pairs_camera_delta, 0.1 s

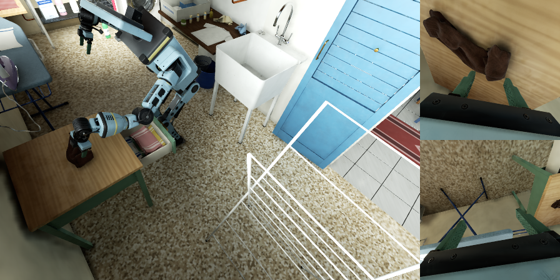R -841 -619 1389, -41 72 56, 63 67 -41, 110. L -703 57 1117, -48 56 67, 65 74 -16, 64. Base. Camera 1806, 10 -58 -81

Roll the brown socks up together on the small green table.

R: position x=+0 y=+0 z=+0 | L: position x=+0 y=+0 z=+0 rotation rx=+0.3 ry=-0.1 rz=+0.1
